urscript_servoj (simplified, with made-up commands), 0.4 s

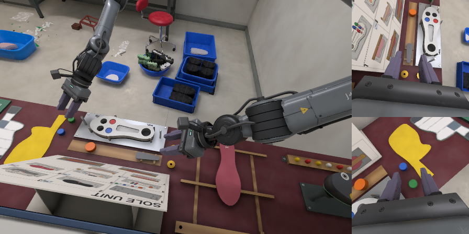R joints 26 23 -60 79 5 -41 -129, 603 -96 71, 73 13 -67, 18 -98 0, 46. L joints 28 81 -69 115 -16 0 -125, 408 291 167, 44 -54 -72, -78 -62 0, 40. Torso joints 559. Base. Camera 580 458 646, -44 -39 -81, -76 64 10
right: servoj([0.4523, 0.4074, -1.0398, 1.3765, 0.0919, -0.7232, -2.2501])
right: rq_move(132)
left: servoj([0.4900, 1.4133, -1.2085, 2.0086, -0.2838, -0.0023, -2.1833])
left: rq_move(146)
set_torso([0.559])
set_base([0.000, 0.000, 0.0000])

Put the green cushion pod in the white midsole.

right: servoj([0.4532, 0.3712, -1.0734, 1.2732, 0.1289, -0.6511, -2.2518])
set_base([0.000, 0.000, -0.0003])
